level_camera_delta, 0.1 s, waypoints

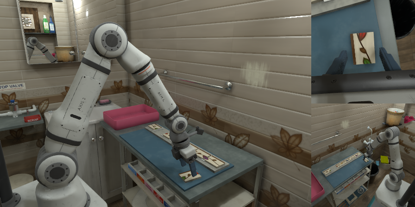R 132 506 764, 26 96 12, 42 0 -91, 68. Camera 560, 0 28 96, 100 1 0

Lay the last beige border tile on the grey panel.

R506526503499500501500
